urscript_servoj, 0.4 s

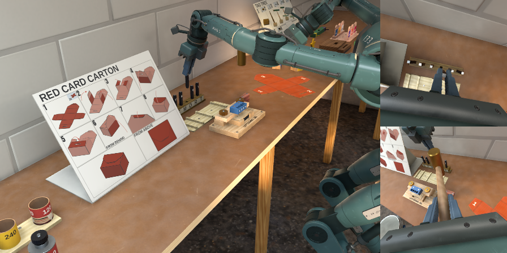R joints 114 38 -96 132 63 -68 -103, 432 -33 202, 67 34 -66, 46 -89 1, 23. L joints 99 11 -92 38 88 -78 21, 702 137 154, 35 -5 -93, -11 -99 1, 8. Torso joints 264. Base. Camera 38 1268 613, 45 -76 -47, -87 -49 -4
servoj([1.9978, 0.6563, -1.6742, 2.3022, 1.1016, -1.1837, -1.7958]) # right
rq_move(202) # right
servoj([1.7347, 0.1879, -1.5978, 0.6641, 1.5438, -1.3545, 0.3728]) # left
rq_move(235) # left
set_torso([0.264])
set_base([0.000, 0.000, 0.0000])

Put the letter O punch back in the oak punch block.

servoj([1.9973, 0.6637, -1.6724, 2.3183, 1.0733, -1.1843, -1.7786]) # right
rq_move(255) # right
servoj([1.6913, 0.1836, -1.5992, 0.6595, 1.5176, -1.3083, 0.3761]) # left
rq_move(238) # left
